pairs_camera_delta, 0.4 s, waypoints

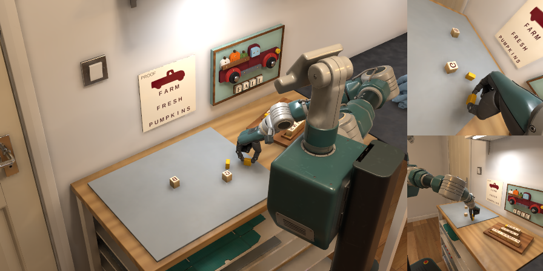R 155 82 1861, 1 80 61, -95 -18 25, 11, tips 15 27 124, 16 63 125, 6 44 72, -10 40 63, -21 39 57. Base. Camera 1220, 0 -80 -60

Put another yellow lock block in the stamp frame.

position x=+14 y=-51 z=-9 rotation rx=+0.0 ry=+2.0 rz=+1.3 grip=-11 thumb thumb_x=+1 thumb_y=+14 thumb_z=-4 index index_x=+2 index_y=-13 index_z=-4 middle middle_x=+0 middle_y=+0 middle_z=-5 ring ring_x=+0 ring_y=+0 ring_z=-5 little little_x=+1 little_y=+0 little_z=-3 | base forward=+0 left=+0 turn_left=+0.0
